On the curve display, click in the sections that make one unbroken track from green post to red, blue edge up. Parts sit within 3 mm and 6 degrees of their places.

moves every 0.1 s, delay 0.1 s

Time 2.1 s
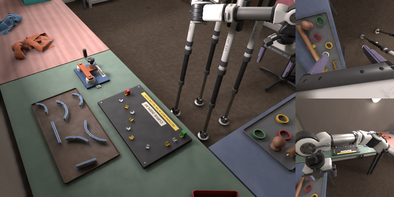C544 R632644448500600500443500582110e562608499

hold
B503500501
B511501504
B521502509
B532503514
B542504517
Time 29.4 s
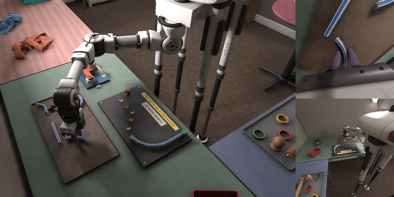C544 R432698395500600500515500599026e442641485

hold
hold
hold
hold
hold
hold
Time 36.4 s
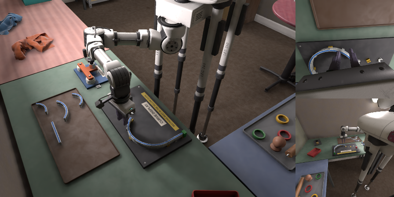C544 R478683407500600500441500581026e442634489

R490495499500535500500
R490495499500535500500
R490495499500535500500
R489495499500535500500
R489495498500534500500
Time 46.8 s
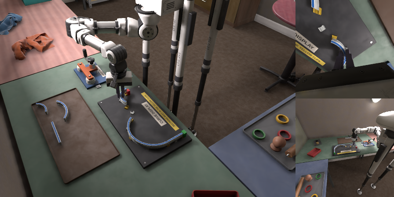C544 R472691450500600501400500492008e414638519

R500511500
R500509500
R500505500
hold
hold
R500501500
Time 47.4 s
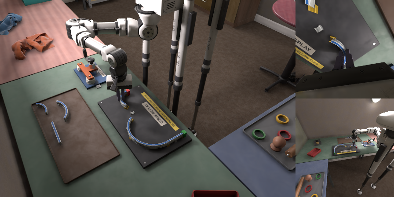C544 R472694451501600501400501493008e414640519

R500499500500500500500
hold
hold
R500499500500500500518
R500500500
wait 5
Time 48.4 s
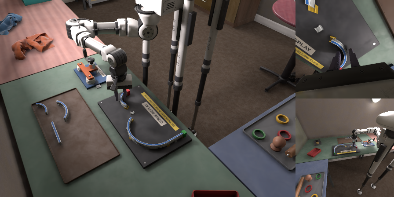C544 R472694451501600501400501493026e414640519

hold
R500495500
R499490500500502500500
R492486499500507500500
R482485497500513500500
R470486495500521500500
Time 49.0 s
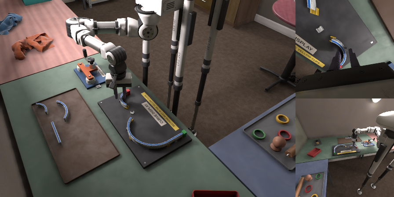C544 R470689450501600501400501500026e414637521

R461488493500528501500
R456491493500532501500
R455493492500533500500
R455494492500534500500
R456495493500535500500
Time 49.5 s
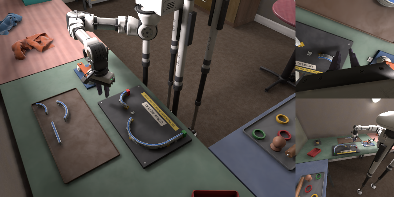C544 R449684447501600501414500551026e413633529

R457496493500535501500
R458497493500534501500
R458497493499534501500
R458497493499535500500
R458498493500535500500
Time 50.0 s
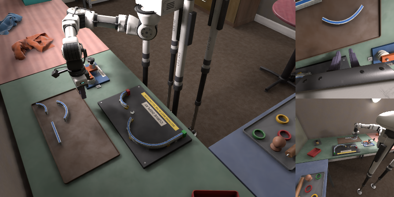C544 R426682443500600500463500593026e413630532

R458499492500534501500
R457499492500534501500
R455500492500534500500
R455501492499534500500
R455502492499532501500
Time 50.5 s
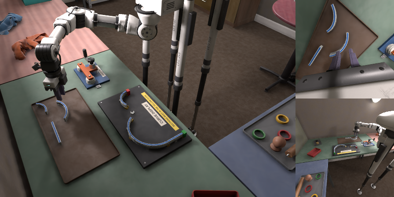C544 R402682439501600501526499597026e414629527

R460503493500527501500
R467504494500522501500
R477505496500515501500
R486505498500509500500
R494503499
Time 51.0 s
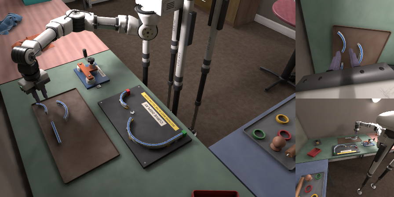C544 R385683437500600501563499578026e414630521

hold
hold
R500500500500500501500
hold
hold
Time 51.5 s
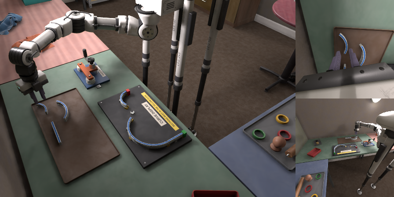C544 R384684436500600501564500576026e414631521

R500503502
R499507504
R498514507499500499500
R499520508
R499524506
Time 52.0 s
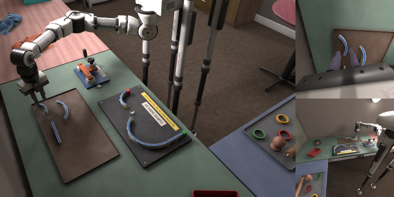C544 R383688439500600500564500576026e414633524

R500524502
R500519500
R500512500
hold
R500501500
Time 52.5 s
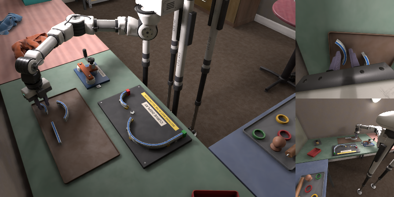C544 R383698440500600500564500576026e413637525

hold
hold
hold
R500500500500500500474
hold
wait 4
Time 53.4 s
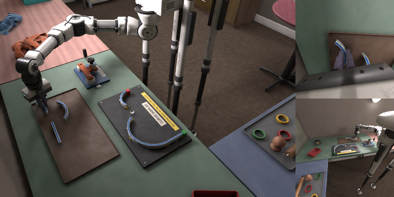C544 R383698440500600500564500576008e413637525

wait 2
R500495500
R501489500
R504482500500501500500
R510477500501502500500
R524476498501504500500e501489503
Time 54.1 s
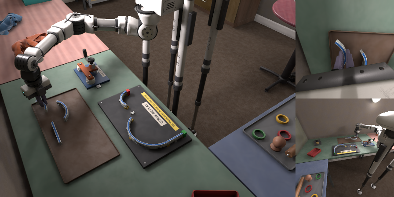C544 R385691440500600500566500575008e413634525

R538477496500506500500e501489506
R550481495500508500500e501490505
R558484494500509500500e502488502
R562489494500510500500
R563491494500510499500
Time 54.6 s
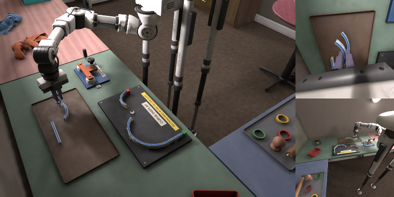C544 R412682437499600500576500565008e414628527

R563493493500510499500
R563495493500510499500
R563497494500511499500
R563498494500511499500
R563499494500510500500
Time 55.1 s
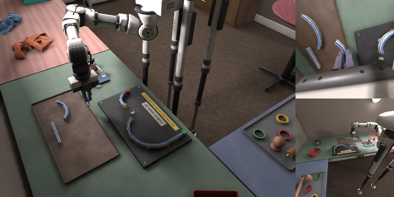C544 R445679433500600500587500549008e417622518

R563500494500510500500
R560502494500509499500
R555503495500508499500
R546504496500507499500
R536505497500505500500
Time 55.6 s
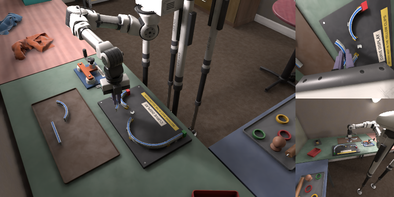C544 R475680430500600501594500535008e423618503

R523505497500503500500
R512505498
R505503500
hold
R500500500
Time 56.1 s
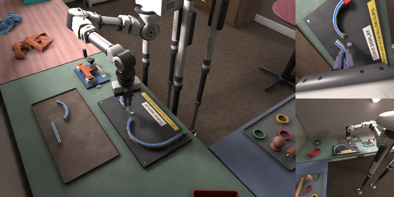C544 R482682429500600501595500532008e425618498

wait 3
R504502502
R508505503499501500500
R511509504
R511513504
R506516503
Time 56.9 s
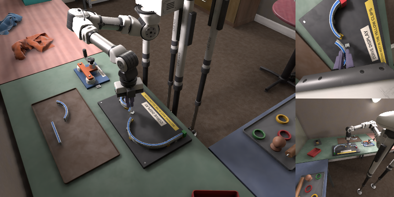C544 R485685431500600500595500531008e425619497

R502516501
R500514500
R500512500
R500511500
R500509500
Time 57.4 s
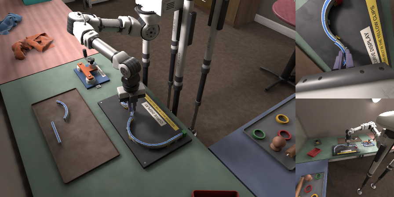C544 R486693431500600500595500531008e425622496

R500506500
hold
hold
R500501500
R500499500
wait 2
R500500500500501500518
hold
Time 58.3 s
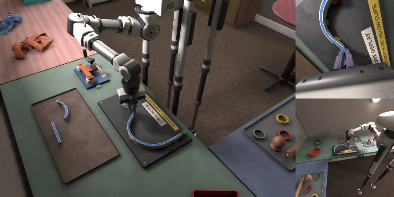C544 R486694431500600500595500531008e425622495

hold
hold
hold
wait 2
R500495500
R500488500
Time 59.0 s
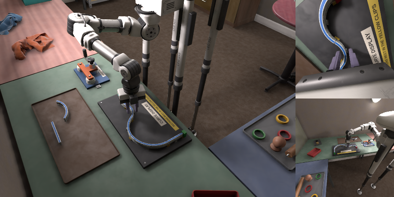C544 R486693431500600500595500530026e425622496

R501477501
R502466504
R504457511
R507453518e500483513
R509459521e497497508
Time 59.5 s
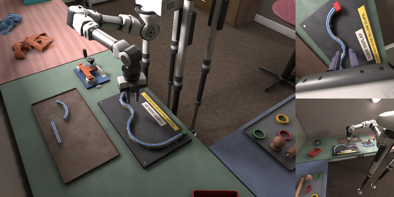C544 R488675436500600500595500531026e425614500

R508468521e496503506
R506479516
R505488511
R503495505
hold
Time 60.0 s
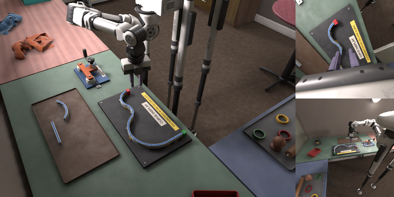C544 R492664443500600500595500531026e425613503

hold
hold
hold
hold
hold
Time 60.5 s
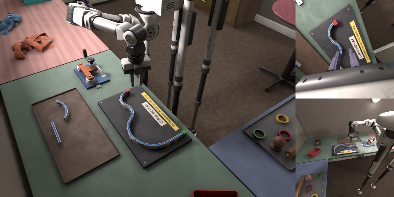C544 R491664443500600500595500530026e425613502

hold
hold
hold
hold
hold
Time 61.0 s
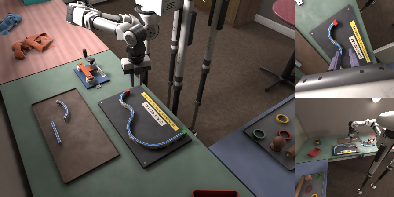C544 R491664443500600500595500530026e425613502

done
